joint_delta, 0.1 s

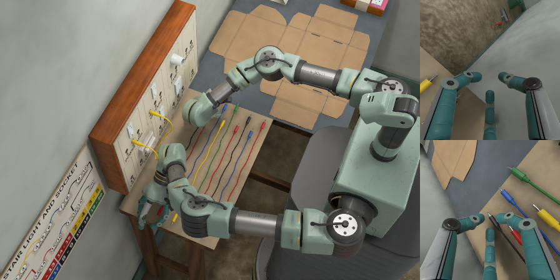R joints 83 8 -114 63 106 -117 0, 601 -206 31, 12 -65 -75, -13 74 -66, 25, tips 0 -20 146, 18 11 146, -17 10 146. L joints 83 18 -113 70 106 -125 5, 593 293 52, 8 73 -68, 6 68 73, 36, tips 0 26 147, 22 -13 147, -22 -13 146. Torso joints 365. Base. Camera 155 766 1660, 20 -45 -87, -91 -41 0

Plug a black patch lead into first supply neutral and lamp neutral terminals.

R489521531491476544450482t500505497i493496496m507496496 L500500500500500500500501t500500500i500500500m500500500 B500500500
